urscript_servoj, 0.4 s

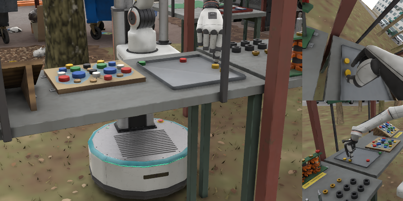R joints -22 13 106 -51 46 57, 653 163 52, 0 0 -100, 94 -34 0, 21, tips 21 37 177, 21 97 178, 9 62 105, -14 57 93, -31 55 84. Torso joints 397. Camera 2175 -516 483, -90 24 -35, 26 97 -1
servoj([-0.3866, 0.2221, 1.8436, -0.8951, 0.7968, 0.9871])
rq_move(215)
set_thumb([0.021, 0.037, 0.177])
set_index([0.021, 0.097, 0.178])
set_middle([0.009, 0.062, 0.105])
set_ring([-0.014, 0.057, 0.093])
set_little([-0.031, 0.055, 0.084])
set_torso([0.397])

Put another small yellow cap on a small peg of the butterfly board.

servoj([-0.3903, 0.2449, 1.8724, -0.9263, 0.7539, 1.0563])
rq_move(222)
set_thumb([0.021, 0.041, 0.177])
set_index([0.021, 0.095, 0.178])
set_little([-0.030, 0.055, 0.084])
